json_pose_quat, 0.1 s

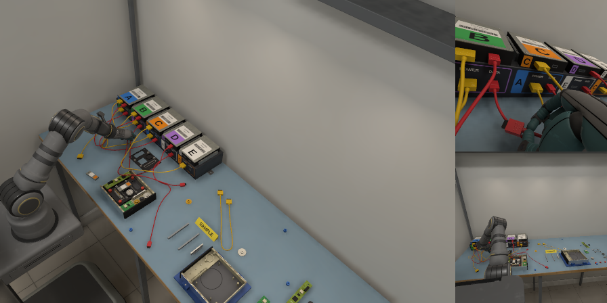R 566 183 32, 32 27 -91, 71 -70 4, 0, tips 15 35 91, 15 47 92, 5 38 53. Base. Camera -49 -870 1203, 55 43 -72, 69 -72 10
{"arm": {"position": [0.566, 0.183, 0.032], "rotation": [0.066, -0.899, -0.383, -0.204], "gripper": 0.000, "thumb": [0.015, 0.035, 0.091], "index": [0.015, 0.047, 0.092], "middle": [0.005, 0.038, 0.053]}, "base": [0.000, 0.000, 0.000]}

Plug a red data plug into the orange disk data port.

{"arm": {"position": [0.560, 0.176, 0.064], "rotation": [0.066, -0.900, -0.378, -0.206], "thumb": [0.016, 0.043, 0.086], "index": [0.017, 0.039, 0.088]}}
